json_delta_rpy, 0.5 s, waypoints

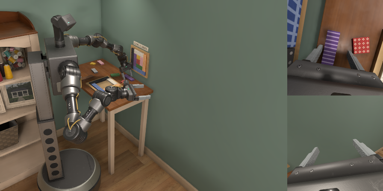R 469 -484 423, 100 -5 -7, -5 -100 -3, 110. L 673 392 23, 21 -30 -93, -93 -35 -10, 79. Base. Camera -68 -1647 1224, 35 76 -54, 93 -37 7

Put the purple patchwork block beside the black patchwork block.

{"left": {"position": {"x": 0.4, "y": -0.3, "z": 0.4}, "grip": 0.23}}
